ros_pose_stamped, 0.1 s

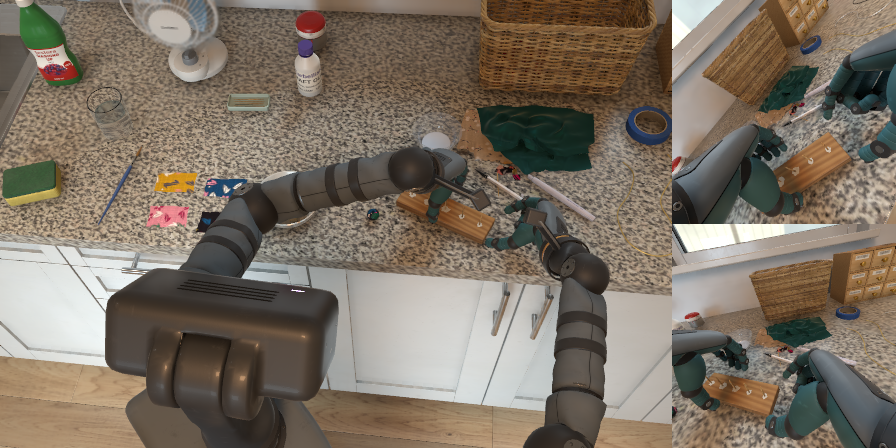R 586 113 42, -24 66 -71, 94 35 0, 39, tips 15 10 125, 15 83 125, 6 43 74, -10 40 66, -21 39 59. L 550 213 39, 0 0 -100, -94 -34 0, 62, tips 15 -8 125, 21 -86 126, 5 -85 125, -12 -85 122, -27 -88 109. Camera 31 -244 1015, 30 46 -84, 79 -61 -6
right_pose: {position: {x: 0.5858, y: 0.1133, z: 0.0421}, orientation: {x: -0.529, y: -0.758, z: -0.218, w: 0.313}}
right_gripper: {position: 0.0385}
right_thumb: {thumb_x: 0.0148, thumb_y: 0.0097, thumb_z: 0.1246}
right_index: {index_x: 0.0151, index_y: 0.0830, index_z: 0.1254}
right_middle: {middle_x: 0.0062, middle_y: 0.0435, middle_z: 0.0743}
right_ring: {ring_x: -0.0102, ring_y: 0.0402, ring_z: 0.0657}
right_little: {little_x: -0.0210, little_y: 0.0387, little_z: 0.0593}
left_pose: {position: {x: 0.5498, y: 0.2131, z: 0.0390}, orientation: {x: -0.819, y: 0.574, z: 0.002, w: 0.001}}
left_gripper: {position: 0.0621}
left_thumb: {thumb_x: 0.0150, thumb_y: -0.0080, thumb_z: 0.1245}
left_index: {index_x: 0.0211, index_y: -0.0855, index_z: 0.1256}
left_middle: {middle_x: 0.0045, middle_y: -0.0847, middle_z: 0.1252}
left_ring: {ring_x: -0.0123, ring_y: -0.0854, ring_z: 0.1216}
left_little: {little_x: -0.0273, little_y: -0.0878, little_z: 0.1092}

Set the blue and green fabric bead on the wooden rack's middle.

right_pose: {position: {x: 0.5810, y: 0.1277, z: 0.0265}, orientation: {x: -0.526, y: -0.760, z: -0.217, w: 0.314}}
right_gripper: {position: 0.0397}
right_thumb: {thumb_x: 0.0146, thumb_y: 0.0087, thumb_z: 0.1245}
right_index: {index_x: 0.0147, index_y: 0.0848, index_z: 0.1254}
right_middle: {middle_x: 0.0062, middle_y: 0.0435, middle_z: 0.0751}
right_ring: {ring_x: -0.0108, ring_y: 0.0403, ring_z: 0.0660}
right_little: {little_x: -0.0214, little_y: 0.0387, little_z: 0.0597}
left_pose: {position: {x: 0.5363, y: 0.2224, z: 0.0698}, orientation: {x: -0.834, y: 0.552, z: 0.002, w: 0.001}}
left_gripper: {position: 0.0540}
left_thumb: {thumb_x: 0.0150, thumb_y: -0.0145, thumb_z: 0.1245}
left_index: {index_x: 0.0212, index_y: -0.0795, index_z: 0.1256}
left_middle: {middle_x: 0.0036, middle_y: -0.0782, middle_z: 0.1252}
left_ring: {ring_x: -0.0123, ring_y: -0.0789, ring_z: 0.1216}
left_little: {little_x: -0.0273, little_y: -0.0813, little_z: 0.1092}
